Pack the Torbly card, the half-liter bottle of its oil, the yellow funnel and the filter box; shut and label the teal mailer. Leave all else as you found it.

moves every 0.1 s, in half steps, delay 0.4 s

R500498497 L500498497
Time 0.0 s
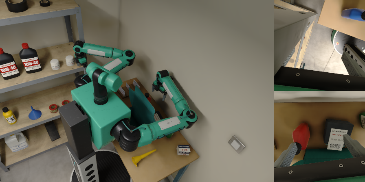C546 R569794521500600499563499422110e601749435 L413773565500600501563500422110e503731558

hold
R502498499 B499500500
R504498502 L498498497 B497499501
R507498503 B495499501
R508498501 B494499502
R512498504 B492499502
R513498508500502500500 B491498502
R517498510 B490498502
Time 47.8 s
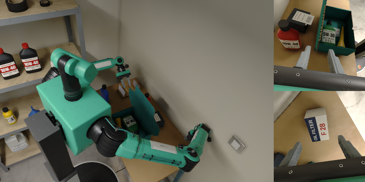C546 R617831431472596500500500400086e581738365 L508789539538564433413500451040e401758536

hold
hold
R499498498499500498460
R497498499499500498460
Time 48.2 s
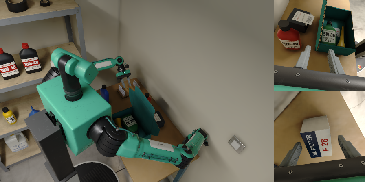C546 R617844430472596500500500400086e578744371 L508789539537564433413500451040e401758536

R497498499500500500460
R499496498502500499460
R499498498502500499490
R498498497500500500490
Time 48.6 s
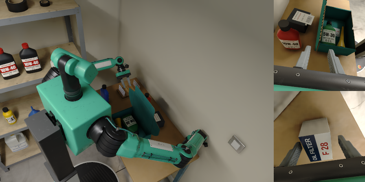C546 R617844430472596500500500400072e578744371 L508789539537564433413500451040e401758536

R496498498500500500490
hold
hold
hold
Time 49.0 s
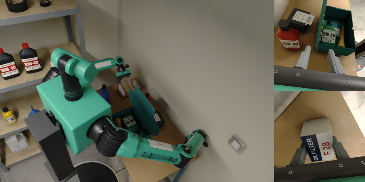C546 R617844430473596501500501400056e578744370 L508789539538564433413500451040e401758536

hold
R497462499
R492426498500502500500
R476404491502512499500
R449408486502524499500e519446416
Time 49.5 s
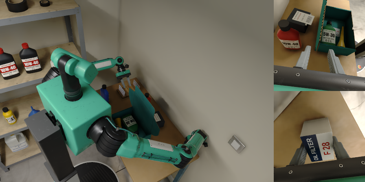C546 R617844430473596500500500400055e578744370 L508789539537564433413500451040e401758536

R428420478504530500500e511450407
R414434478504530500500
R405446476504530500500
R401454476504532500500
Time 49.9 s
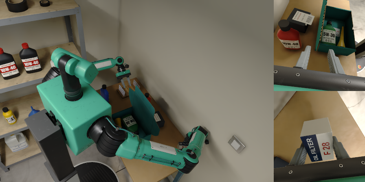C546 R612828429474597503491501400055e583734356 L508789539537564433413500451040e401758536

R399460477504532500500
R395462477504530500500
R394466483504528502500
R393472490502528503500
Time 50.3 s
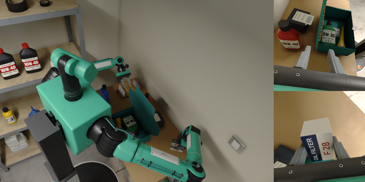C546 R594816425478597512470504405055e582726336 L508789539537564433413500451040e401758536

R392478500501528502500
R390482511501528502500
R393488528502528503500
R396494540500526504500e509530546
